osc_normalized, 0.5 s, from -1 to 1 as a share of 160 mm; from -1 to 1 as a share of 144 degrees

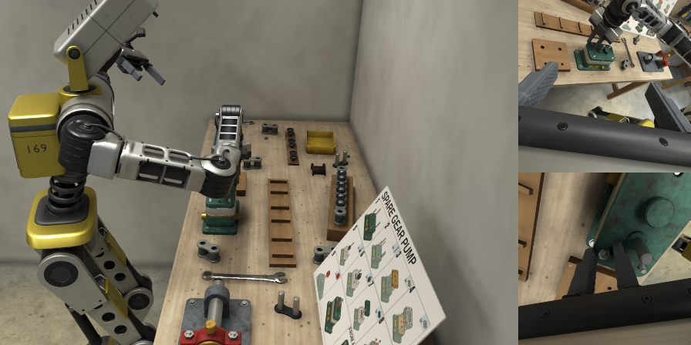R 426 20 100, 0 0 -100, -92 -38 0, 22. L 220 272 349, 54 -70 -47, -59 -71 37, 110. Base. Camera 169 -1272 826, 23 85 -47, 97 -24 2

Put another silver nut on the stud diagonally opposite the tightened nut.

[-0.001, 0.001, 0.065, 0.000, 0.000, 0.000, 0.60, 0.000, 0.000, 0.000, 0.000, 0.000, 0.000, -1.00, 0.000, 0.000, 0.000]
